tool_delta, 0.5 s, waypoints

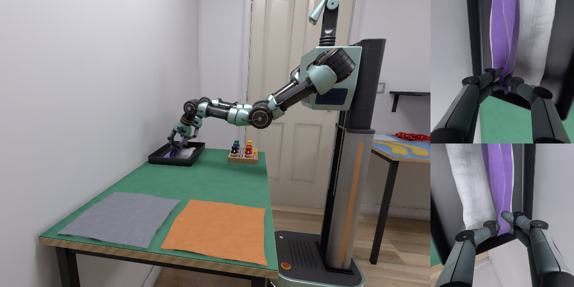R -168 309 1334, -48 88 -6, -87 -47 16, 0, tips 0 -6 142, 12 7 144, -12 7 145. L -201 310 1143, -43 88 22, 87 46 -16, 0, tips 0 11 143, 12 -2 146, -12 -3 144. Base. Camera 386, 0 24 97, 100 -2 0

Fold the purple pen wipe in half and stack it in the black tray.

R503540480485500498500t500517491i500487494m500485493 L503460480515499502500t500482491i500518490m500513494
